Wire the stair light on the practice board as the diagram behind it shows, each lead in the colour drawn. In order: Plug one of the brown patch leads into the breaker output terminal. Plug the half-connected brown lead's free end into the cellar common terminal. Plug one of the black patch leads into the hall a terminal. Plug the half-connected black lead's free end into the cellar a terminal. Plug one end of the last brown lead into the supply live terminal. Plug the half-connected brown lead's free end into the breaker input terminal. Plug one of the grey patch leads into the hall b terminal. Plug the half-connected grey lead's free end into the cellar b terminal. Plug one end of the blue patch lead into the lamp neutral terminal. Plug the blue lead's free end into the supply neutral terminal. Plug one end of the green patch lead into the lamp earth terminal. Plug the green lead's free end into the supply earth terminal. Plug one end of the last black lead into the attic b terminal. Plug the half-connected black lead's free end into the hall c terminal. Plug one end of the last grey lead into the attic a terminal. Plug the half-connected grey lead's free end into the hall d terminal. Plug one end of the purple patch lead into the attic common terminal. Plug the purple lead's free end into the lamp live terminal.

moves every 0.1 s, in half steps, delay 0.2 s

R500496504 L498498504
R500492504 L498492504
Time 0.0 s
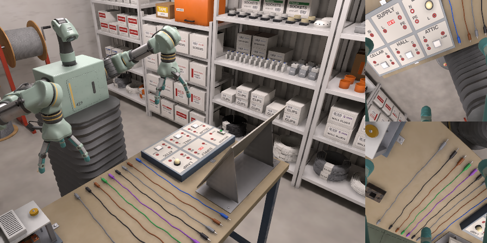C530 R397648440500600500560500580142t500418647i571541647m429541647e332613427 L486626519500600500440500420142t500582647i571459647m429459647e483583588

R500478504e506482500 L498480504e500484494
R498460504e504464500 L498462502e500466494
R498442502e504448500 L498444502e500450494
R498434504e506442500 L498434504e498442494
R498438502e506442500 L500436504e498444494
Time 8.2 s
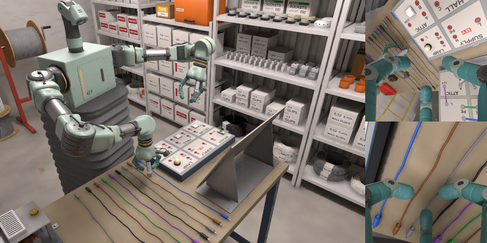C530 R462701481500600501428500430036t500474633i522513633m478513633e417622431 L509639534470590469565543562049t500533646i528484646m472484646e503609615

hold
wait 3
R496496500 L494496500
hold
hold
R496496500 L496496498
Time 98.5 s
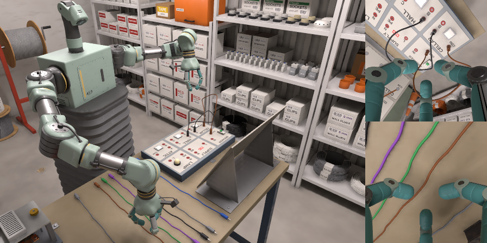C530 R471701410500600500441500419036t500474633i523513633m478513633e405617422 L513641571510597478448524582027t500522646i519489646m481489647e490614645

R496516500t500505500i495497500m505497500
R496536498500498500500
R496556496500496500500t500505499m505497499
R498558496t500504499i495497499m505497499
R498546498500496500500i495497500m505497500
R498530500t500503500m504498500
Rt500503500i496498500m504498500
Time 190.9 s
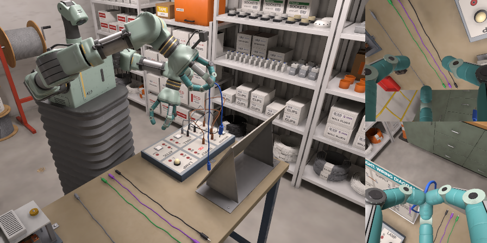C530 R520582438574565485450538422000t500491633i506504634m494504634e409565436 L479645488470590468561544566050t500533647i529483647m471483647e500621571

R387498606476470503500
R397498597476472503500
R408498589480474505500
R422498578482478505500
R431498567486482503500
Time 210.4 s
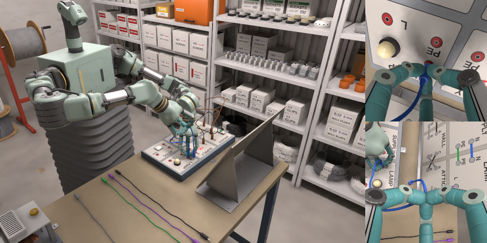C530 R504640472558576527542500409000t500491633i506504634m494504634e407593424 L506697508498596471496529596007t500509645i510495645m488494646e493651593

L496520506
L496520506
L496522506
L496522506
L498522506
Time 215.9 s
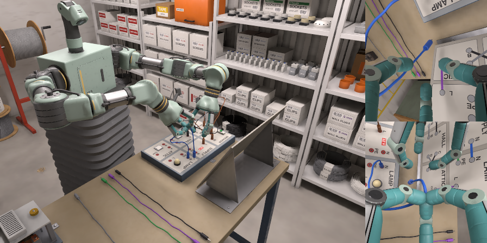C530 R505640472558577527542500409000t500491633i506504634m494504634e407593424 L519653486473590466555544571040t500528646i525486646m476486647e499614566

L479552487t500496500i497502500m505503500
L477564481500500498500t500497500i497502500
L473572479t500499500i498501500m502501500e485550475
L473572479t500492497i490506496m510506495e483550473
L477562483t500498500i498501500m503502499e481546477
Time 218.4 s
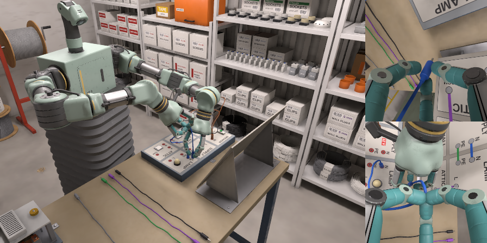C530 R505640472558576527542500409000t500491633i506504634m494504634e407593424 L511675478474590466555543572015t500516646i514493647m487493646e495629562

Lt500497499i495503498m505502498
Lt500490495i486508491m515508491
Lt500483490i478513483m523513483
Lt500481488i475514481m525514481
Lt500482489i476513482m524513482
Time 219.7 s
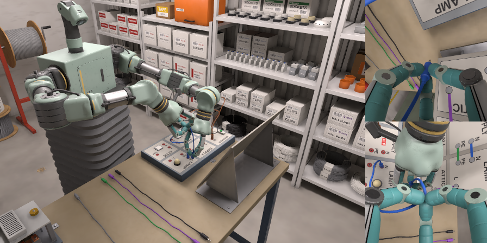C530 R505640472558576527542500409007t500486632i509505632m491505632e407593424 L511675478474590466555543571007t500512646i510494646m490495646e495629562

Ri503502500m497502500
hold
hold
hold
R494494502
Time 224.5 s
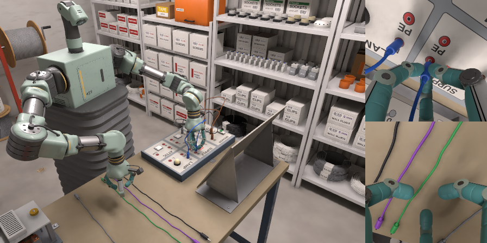C530 R438700453500600500430500429036t500474633i522513633m478513633e387613414 L516695517507597478472523593007t500512645i510494646m490495646e495647598

R500498502 L498518504
L498516504i477514483m523514483
L496520506
L496524506
L494526506
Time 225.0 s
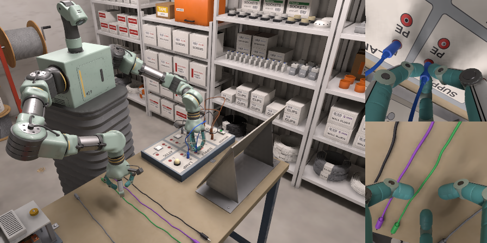C530 R438700453500600500429500429036t500474633i522513633m478513633e387613414 L516696518507597478472524593007t500511645i510494646m491494646e495649598

L494528506
L496522506
hold
L496522506
hold
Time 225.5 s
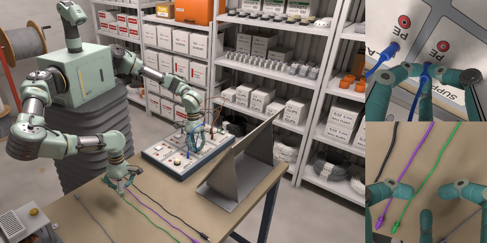C530 R438700453500600500429500429036t500474633i522513633m478513633e387613414 L516698518508597477472524593007t500511645i510494646m491494646e494650599

hold
R502518500t500507500i496498500m505497500 L496516506t500491496i486508492m514508492
R502540500500502500500 L496510506t500499500i498501500m502501500
R500558498500504500500i496497500m505497500e512532507 L496498506t500502500i501500500m499500500
R500560498500506500500t500503500i496497500m505497500 L496480506t500503500i502500499m498500499
R498546498t500503500i496497500m505497500 L494456508t500504500i502500499m498499499
R496528502t500503500i495498500m505497500 L493434512t500507500i505498499m494497499
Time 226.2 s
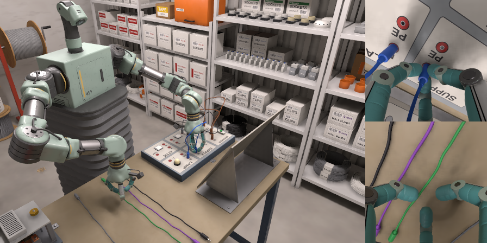C530 R438707453499600501429500430025t500481633i519511633m482510633e388616415 L515698518507597478472523593010t500511645i511491647m489492647e494650599

R496510502t500504500i495498500m505497500 L493412516t500507501i506497500m493496500
Rt500504500i495498500m505497500 L493396518m494497501
Rt500504500i496498500m505497500 L495380518t500503502i503499501m497499501
R500502502t500504500i496497500m505497500 L495372518t500502501
Rt500504500i496497500m504497500 L495366514
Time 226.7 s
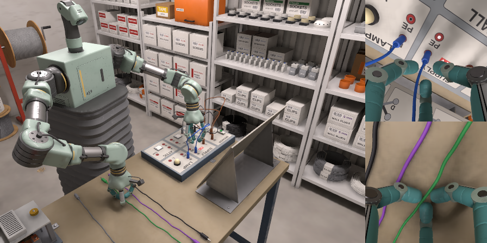C530 R438713453500600500427500431011t500486633i512507633m490506633e389620415 L514684521507597478472523593025t500520645i518489646m482489646e498641601

Rt500504500i496497500m504498500 L495366512
Rt500505500i496498500m504498500 L494368508
Rt500505500i495497500m505497500 L496380504
Rt500501499i498499499m502499499 L498420502
Rt500504497i495497496m505496496 L498462500
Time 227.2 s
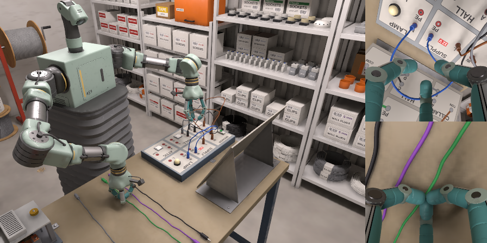C530 R438713453500600500427500431001t500490633i508505633m494504633e389620416 L514654524507597478472523593028t500522646i519489647m481489647e503623602

Rt500507495i492495493m508495493
Rt500508495i490495493m510494493
Ri491495494
hold
hold
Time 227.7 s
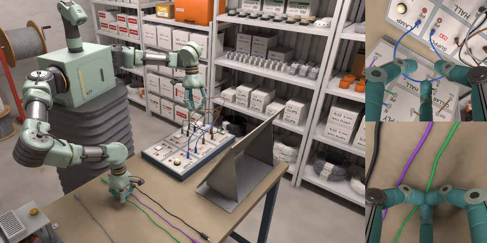C530 R438713453500600501427500431000t500491633i507504633m494504633e389620416 L514644524507597478472523593028t500522646i519489647m481489647e504616601

hold
hold
hold
hold
R498496500 L498482500t500504500i503498500m497498500
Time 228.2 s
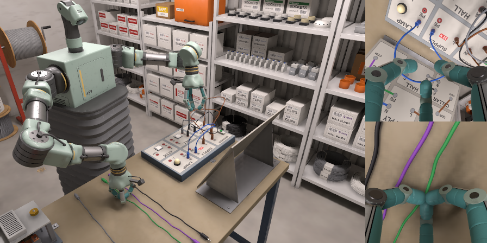C530 R438713453500600501427500431000t500491633i507504633m494504633e389620416 L514644524507597478472523593028t500522646i519489647m481489647e504616601

R498484500 L498470500t500511500i509495500m490495500
R502458496502508496500 L498470500i509495500m491495500
R508428494504518490500
R517396485507534484500
R527374477513548479500 Lt500501500
R538360466517558473500
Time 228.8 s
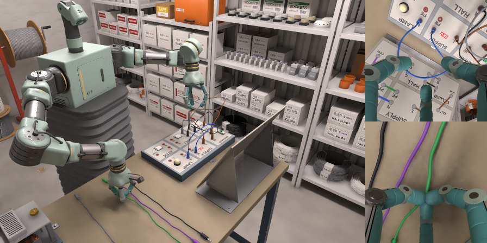C530 R439707452502600501424503435000t500491634i507504634m494504634e386617414 L514641523507597478472523593048t500532646i528484647m473484647e504613600

R548356460517564471500
R558360453517564471500 L494500498498502500500
R567366447517566471500e474462497 L490500492498508500500
R575374442517566471500 L479500481496518500500
R581380438517564471500 L469502472494526502500
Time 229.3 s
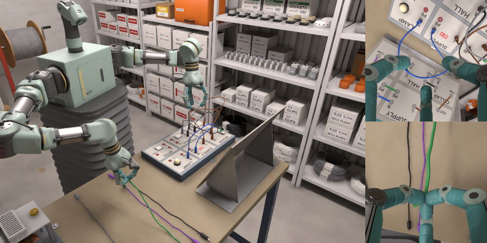C530 R449677444524597507407525474000t500491634i507504633m494504634e372607411 L513640523507597478472523593050t500533646i529484647m472484647e504613600

R587388434517564469500 L460502462492534502500
R593396429517564469500 L456504458492536502500
R599402427517566469500 L456502456492538502500
R602410425517566471500 L456502456490540502500
R606420423517566469500 L456502458490540502500
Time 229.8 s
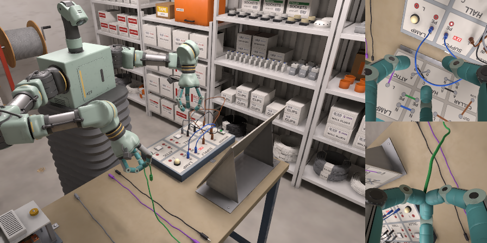C530 R469651429548588501415546526000t500491634i507504633m494504634e372601411 L507641516501596473491527596050t500533646i529484647m472484647e504615596

R610428421515564469500 L456504458490540502500
R614438418515564469500e589494526 L456504458492540502500
R616448416515564471500e604494535 L456504456490540502500
R612456418515562471500e610494543 L454504456490540502500
R601464429513554475500e609500549 L454504458490540502500
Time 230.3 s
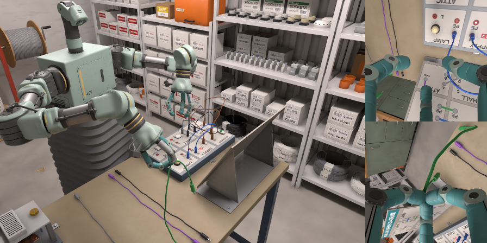C530 R494633410563576483452555568000t500491634i507504633m494504634e387599414 L496643506489594468520533592050t500533646i529484647m472484647e503618588

R572464450507540482500 L456502458492540500500
R543460472503524488500 L456502456492538500500
R515456487500512494500 L456500458492536502500
R502450498 L456502460492534502500
R496440504 L464502470492528502500
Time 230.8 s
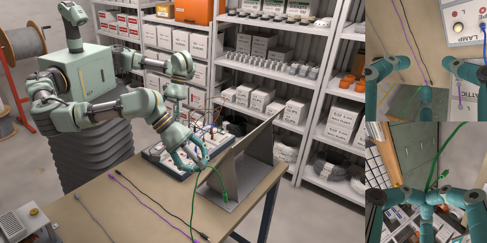C530 R514624395565568466490552585000t500491634i507504633m494504634e406597423 L487644495478592467547540579050t500533646i529484647m472484647e502620578

R496424508 L477502479494520500500
R495406516500500498500 L488498491
R491390526502500498500
R484380537504500498500
R476378549508500498500
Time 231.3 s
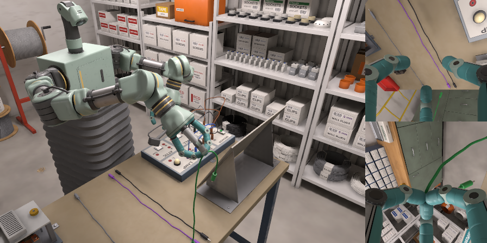C530 R515610394565567465493552585000t500491634i507504633m494504634e408589425 L479645488470590468561544566050t500533646i529484647m472484647e500621571

R471382561510500498500 L498498504
R468392574512502497500
R462416586512502495500
R459442598514502495500
R451468609516502493500
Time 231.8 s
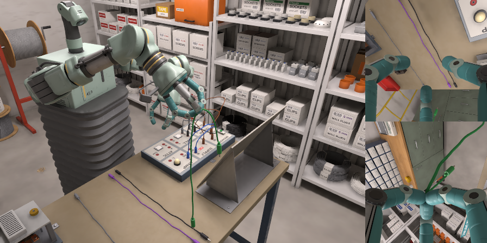C530 R510584405567568468494547588000t500491634i507504633m494504634e407574430 L479645488470590468561544566050t500533646i529484647m472484647e500621571

R446484621520502493500
R440496631522502493500
R439498639524500493500
R437498641524500493500
R439498639522502493500
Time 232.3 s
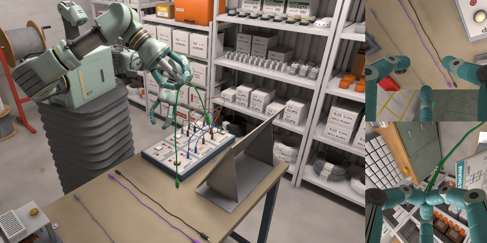C530 R499576430570567476498536593000t500491634i507504633m494504634e398569427 L479645488470590468561544566050t500533646i529484647m472484647e500621571

R442498631522502493500
R448498623520502493500
R453500610518500495500
R457500598516500495500
R464498584514500495500
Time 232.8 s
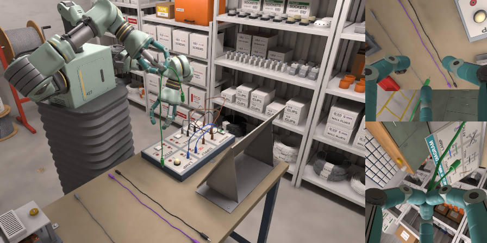C530 R486576460574566486501520598000t500491634i507504633m494504634e396568427 L479645488470590468561544566050t500533646i529484647m472484647e500621571

R467496572512500497500
R475496557510500498500
R478498547
R484498535504500498500
R489498525504500500500
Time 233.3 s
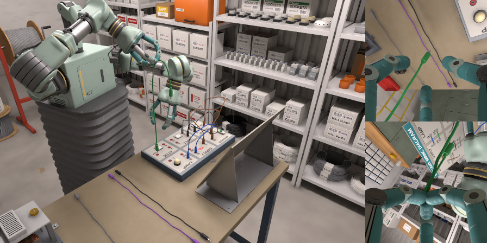C530 R478576478576565492502509600000t500491634i507504633m494504634e399565430 L479645488470590468561544566050t500533646i529484647m472484647e500621571

hold
R496498506
hold
hold
hold
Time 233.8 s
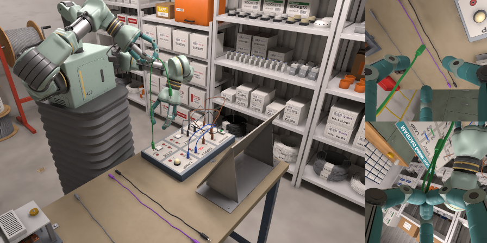C530 R477577483576564494503507600000t500491634i507504633m494504634e400565431 L479645488470590468561544566050t500533646i529484647m472484647e500621571

hold
hold
hold
hold
hold
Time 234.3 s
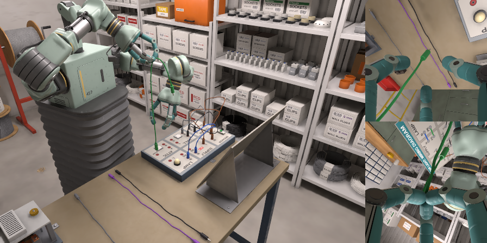C530 R476577483576565494503507600000t500491634i507504633m494504634e400565431 L479645488470590468561544566050t500533646i529484647m472484647e500621571

hold
hold
hold
hold
hold
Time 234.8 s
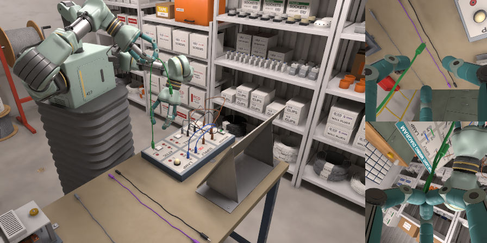C530 R476577483576565494503507600000t500491634i507504633m494504634e400565431 L479645488470590468561544566050t500533646i529484647m472484647e500621571

hold
hold
hold
hold
hold
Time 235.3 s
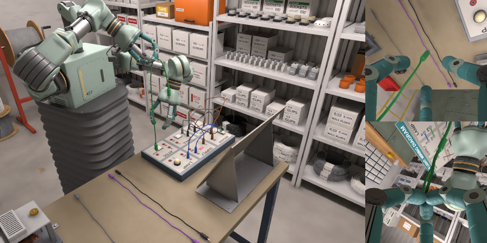C530 R476577483576565494503507600000t500491634i507504633m494504634e400565431 L479645488470590468561544566050t500533646i529484647m472484647e500621571

hold
hold
hold
hold
hold
